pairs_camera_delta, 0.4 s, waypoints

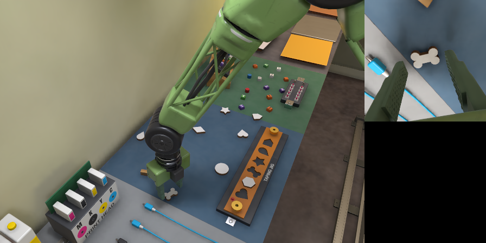R -35 199 870, 1 74 67, 77 -43 47, 53. Base. Camera 753, -1 -74 -67

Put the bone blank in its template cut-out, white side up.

position x=+0 y=+13 z=+11 rotation rx=-0.2 ry=+0.3 rz=+0.5 | base forward=+1 left=+0 turn_left=+0.0
